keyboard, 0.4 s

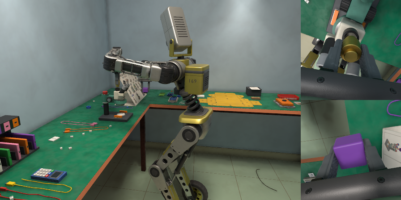R -44 390 1758, 0 100 0, -99 0 14, 41. L -230 279 1514, -3 100 1, 4 0 100, 30. Base. Camera 540, 0 26 97, 100 1 0

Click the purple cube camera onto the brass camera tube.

R> x10 L> f4 q1 x30
